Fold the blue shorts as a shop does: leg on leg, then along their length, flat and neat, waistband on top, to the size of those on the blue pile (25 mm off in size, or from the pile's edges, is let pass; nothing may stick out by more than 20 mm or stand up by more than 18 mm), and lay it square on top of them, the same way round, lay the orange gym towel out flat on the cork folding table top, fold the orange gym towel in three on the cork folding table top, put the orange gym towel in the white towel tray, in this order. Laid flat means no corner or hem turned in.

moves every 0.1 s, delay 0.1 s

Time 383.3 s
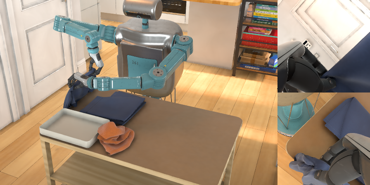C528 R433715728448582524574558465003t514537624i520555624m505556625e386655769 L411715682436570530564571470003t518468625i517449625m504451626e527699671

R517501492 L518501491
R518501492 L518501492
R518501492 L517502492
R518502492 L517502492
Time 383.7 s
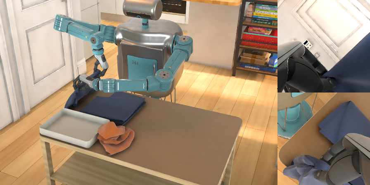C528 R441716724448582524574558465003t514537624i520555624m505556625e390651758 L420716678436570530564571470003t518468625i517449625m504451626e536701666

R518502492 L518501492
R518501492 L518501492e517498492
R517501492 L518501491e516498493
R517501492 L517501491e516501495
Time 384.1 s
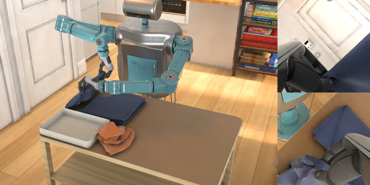C528 R449717721448582524574558465003t514537624i520555624m505556625e395649749 L427717675436570530564571470003t518468625i517449625m504451626e543701663

R518502492 L518502492e516506497
R518502492 L518502492e515508498
R515501493 L515501493e513506499
R512501494 L512501494
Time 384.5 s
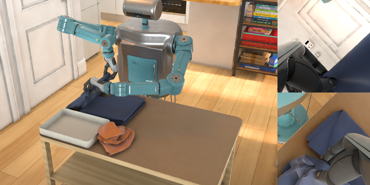C528 R455718718448582524574558465003t514537624i520555624m505556625e399648743 L434718672436570530564571470003t518468625i517449625m504451626e549703662

R509501496 L509501496
R507500497 L507500497
R504500498 L504499498
hold
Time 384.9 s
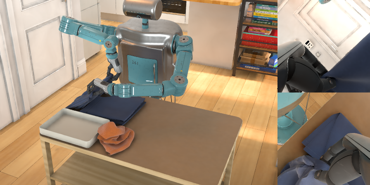C528 R460718716448582524574557465003t514537624i520555624m505556625e402648739 L438718670436570530564571470003t518468625i517449625m504451626e552704662

hold
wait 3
L500499499
hold
hold
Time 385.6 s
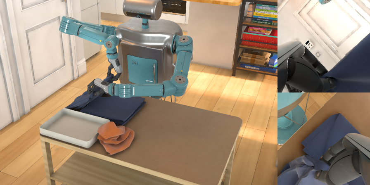C528 R460718716448582524574557465003t514537624i520555624m505556625e402648738 L438718670436570530564571470003t518468625i517449625m504451626e552704662

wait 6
R503500499 L503500499
R506500498 L506500497
R509501496 L509501495
R512501495e511496490 L512501495
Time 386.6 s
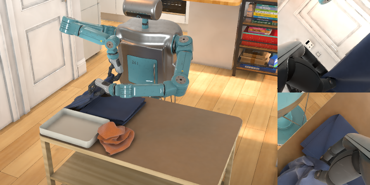C528 R461718715448582524574557465003t514537624i520555624m505556625e403648737 L440718669436570530564571470003t518468625i517449625m504451626e553704662

R515502493 L515502494
R518502492 L518503492
R519502491500500501500 L519503491
R519503492 L518503491
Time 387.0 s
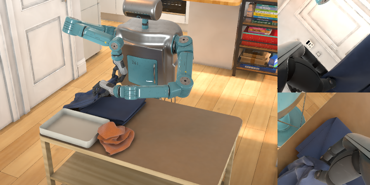C528 R468719712448582524574558465003t514537624i520555624m505556625e408647732 L446719666436570530564571470003t518468625i517449625m504451626e559705661

R518503492 L518502491
R518503492 L518502492e515498499
R519502492 L519503492
R519502491500500500500 L519503491
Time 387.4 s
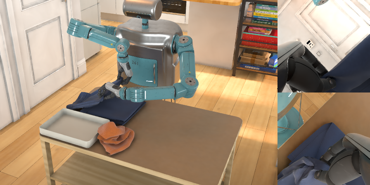C528 R476721708447581525573558465003t514537624i520555624m505556625e416648725 L454720662436570530564571470003t518468625i517449625m504451626e565706661

R518503491 L518503491
R518503492e518501489 L517502492
R516502493500500500500e518499491 L516502493
R513502494 L514502494
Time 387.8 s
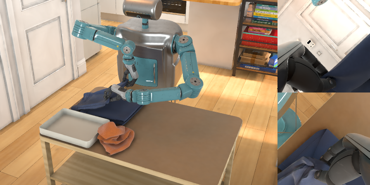C528 R483722705447581525573559466003t514537624i520555624m505556625e423648720 L462722659436570530564571470003t518468625i517449625m504451626e571707662

R509502495 L510502495
R507500497 L506500496
R504500499 L504500498
hold
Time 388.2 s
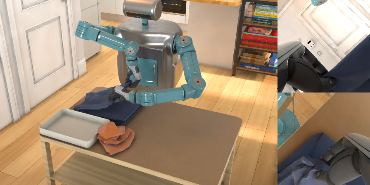C528 R487722703447581525573559466003t514537624i520555624m505556625e428649717 L466722657436570530564571470003t518468625i517449625m504451626e575707662

hold
hold
R502500499 L501501499
R503501499500500501500 L503502498
R505503498 L506503497
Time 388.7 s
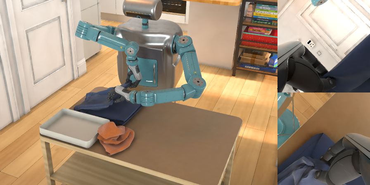C528 R488723703447581525573559466003t514537624i520555624m505556625e429649717 L466722657436570530564571470003t518468625i517449625m504451626e575707662

R507504497501500501500 L508504497
R510506496501500501500 L509505496500500501500
R511507495501500502500 L510507495e504509505
R511508495 L511508495501500501500
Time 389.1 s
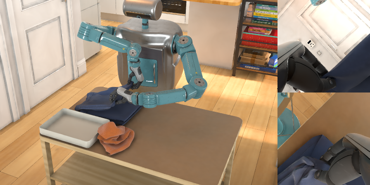C528 R491725701445580526572560466003t514537624i520555624m505556625e434651714 L469724655435570530563572470003t518468625i517449625m504451626e577709663

R511508495500500502500e513511492 L510508496501500501500
R510509495500500502500e512513492 L510509495501500501500
R510509496501500502500e512515492 L510509495501500501500
R510509496501500502500e511514493 L510510495501500502500
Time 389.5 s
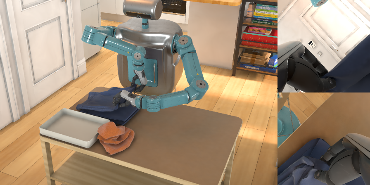C528 R495728699443578527570563467003t514537624i520555624m505556625e439656711 L474728653434569531562573471003t518468625i517449625m504451626e579712665

R510510496501500502500e513515493 L509509495
R509511496501500502500e512514494 L509510496501500502500e501511507
R508510496501500503500e512514495 L508510496e500513508
R507509497e511514495 L507511497501500502500e500510506
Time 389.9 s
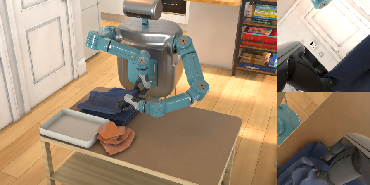C528 R499732698441575528568566468003t514537624i520555624m505556625e444662708 L477732652432566532560575472003t518468625i517449625m504451626e580716668

R506508497501500502500e509514496 L506508497
R505506498e506512497 L504506498500500501500m501508496
R503504499500500501500e504510498 L503504499
R502502499 L502502499
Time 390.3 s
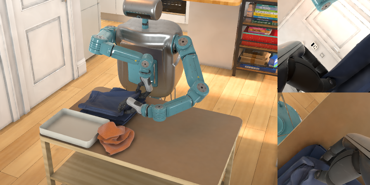C528 R501735697439573529566568469003t514537624i520555624m505556625e446666707 L479735650431565532559576472003t518468625i517449625m504451626e580718669

hold
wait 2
L500500500
hold
R501500500e500506499 L501501499
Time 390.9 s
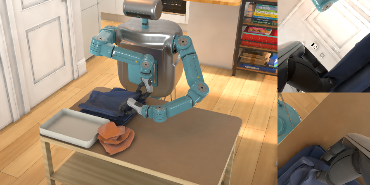C528 R501736696438573529566568469003t514537624i520555624m505556625e447667707 L480736650431565532558576472003t518468625i517449625m504451626e580718669

R502501499500500501500e501510499 L502501499501500501500
R503502498501500501500e503510499 L503501498
R504502498e504508499 L503502498500500501500
R504503498500500501500e506511498 L504503497500500501500
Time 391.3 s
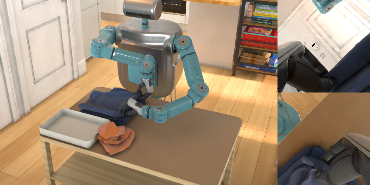C528 R502736696438572530566569469003t514537624i520555624m505556625e448671706 L481736650430564533558577473003t518468625i517449625m504451626e580718669

R503503497500500502500e506510499 L504503497501500502500e499507504
R503502498e506509499 L504502497e498508505
R503501498501500501500e503508500 L503502498
R502501499e503509500 L502501498
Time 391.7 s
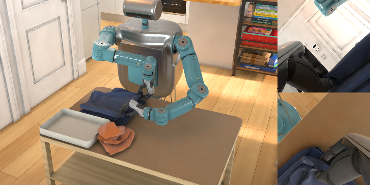C528 R503737695436571530564570470003t514537624i520555624m505556625e450675706 L482737649429562533556579474003t518468625i517449625m504451626e580721671

R502501499e502507500 L502501499
hold
hold
hold
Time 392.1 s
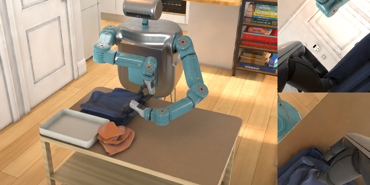C528 R504738695436571530564571470003t514537624i520555624m505556625e450677706 L482737649429562533556579474003t518468625i517449625m504451626e580721671

Rt503514495i500492497m500496498 Lt499481494i503514495m501505497
R500500500t502503498i500501499m500503499 Lt498492497i504503498m500494499
Rt501491500i501511501m500511500 Lt497503499i502486500m500483500
Rt501486501i500515501m500513500 Lt497508500i500482501
Rt501485502i500514501m500511501 L500500500500500501500t498509500i500482499m500486499
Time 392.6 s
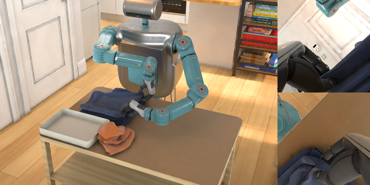C528 R504738695436571530564571470014t515533623i521562625m505563625e450677706 L482737648429562533556578474013t516469624i521443626m504440626e580720671

Rt500492501i500506500 Li500490499m500493499
Rt500498500m500501500 Li500497499m500497500
Ri500499500 Li500501500
hold
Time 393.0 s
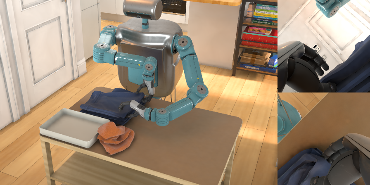C528 R504738695436571530564571470033t515523624i521571625m504571625e450677706 L482737648428561533555579474030t515475624i521429625m504430625e580721671

hold
Lt499503501
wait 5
R502500499 L501501499t499504501
R503500498e503507500 L503501498
R505500498e504510500 L506500497
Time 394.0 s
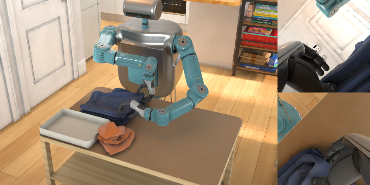C528 R504738694436571530564571470032t515523624i521570625m504570625e451678706 L483737648428561533555579474029t515475625i521431625m504431626e580721671

R507500497e506509500 L507500497
R509499496499500499500 L509500496t500504500
R510498495 L510499495t500501500
R510498495499500498500 L511498495500500499500t501498499
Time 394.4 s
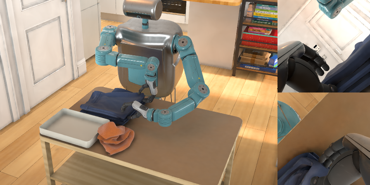C528 R507737693437571530565570470032t515523624i521570625m504570625e453681706 L486737647429562533556579474033t514478625i521431625m504431626e581720671

R509498496498500496500 L511497495
R508497496497500495500 L510496495499500498500
R508496495497500494500 L510496495499500498500t500499500
R508495495497500494500 L510496495499500498500
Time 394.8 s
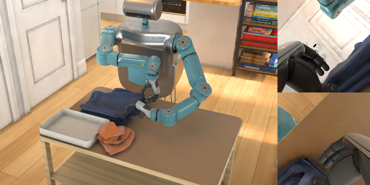C528 R511736691441576528568565468032t515523624i521570625m504570625e455681706 L491736645430563533557577473031t515476624i521431625m504431626e584719671

R508494496498500494500 L510496495499500497500
R507494497498500495500 L508495497
R505495497498500496500 L507496497499500498500
R504496498498500497500e498495500 L505497498
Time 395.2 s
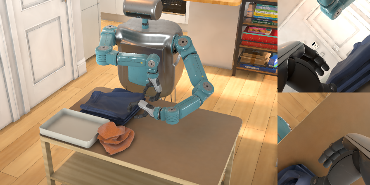C528 R515734689447581525573559466032t515523624i521570625m504570625e454680706 L495735643432566532560575472030t515476624i521431625m504431626e587717670

R502497498499500498500e498493500 L503497498
R501499499e499495500 L502498499
hold
hold
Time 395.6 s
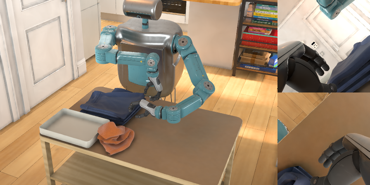C528 R516733688449583524575556465032t515523624i521570625m504570625e453678706 L496734642432567531560575472030t515476624i521431625m504431626e588716670

hold
R498494499499500498500t500505500i500495500m500494500
R497487498498500495500t500511500i500489500m500489500
R493479497497500493500t500512500i500488500m500489500
R489475497496500491500t500503499i500498499m500499499e474486503
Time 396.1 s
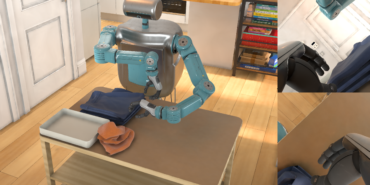C528 R515731688452585523577553464022t515528624i521566626m504565625e451677706 L496734642432567531560575472030t515476624i521431625m504431626e588716670

R483475498495499489500t501508498i500495498m500497499e463487507
R476478500494499487500t500503500i500498500m500497500
R466483503495498487500t500503499i500497500m500498500
R459489505496498489500t501508497i500494498m500497499
